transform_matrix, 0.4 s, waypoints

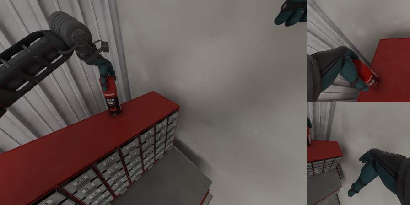R 434 -151 813, 0 0 -100, 100 0 0, 96, tips 15 -12 123, 21 106 124, 4 106 125, -13 107 122. L 642 300 593, -1 -1 -100, -98 -18 1, 90, tips 15 7 124, 21 -98 126, 4 -99 126, -13 -94 122. Base. Camera 246 16 793, 80 15 -57, 19 -98 0
right matrix: 0.000 1.000 0.000 0.434 1.000 0.000 0.001 -0.151 0.001 0.000 -1.000 0.813; gripper: 0.096; thumb: 0.015 -0.012 0.123; index: 0.021 0.106 0.124; middle: 0.004 0.106 0.125; ring: -0.013 0.107 0.122
left matrix: 0.184 -0.983 -0.005 0.642 -0.983 -0.184 -0.012 0.300 0.011 0.007 -1.000 0.593; gripper: 0.090; thumb: 0.015 0.007 0.124; index: 0.021 -0.098 0.126; middle: 0.004 -0.099 0.126; ring: -0.013 -0.094 0.122
base: 0.000 0.000 0.000

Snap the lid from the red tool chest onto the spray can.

left matrix: 0.193 -0.981 0.003 0.642 -0.981 -0.193 -0.007 0.300 0.008 -0.002 -1.000 0.603; gripper: 0.091; index: 0.021 -0.101 0.126; middle: 0.004 -0.100 0.126; ring: -0.013 -0.100 0.122
